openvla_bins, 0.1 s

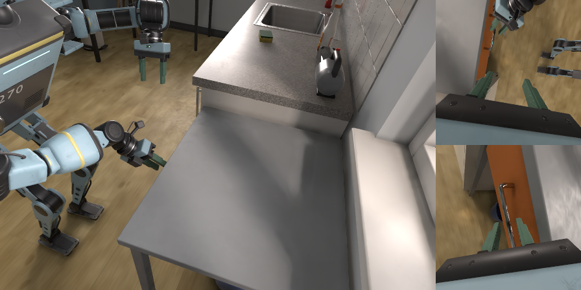R -201 70 932, 60 49 63, 79 -25 -55, 34. L -225 -230 936, -8 91 40, -95 -19 25, 64. Base. Camera 1437, 8 -74 -67

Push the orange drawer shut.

124 124 123 128 128 128 81 128 128 128 128 128 128 148 128 128 128
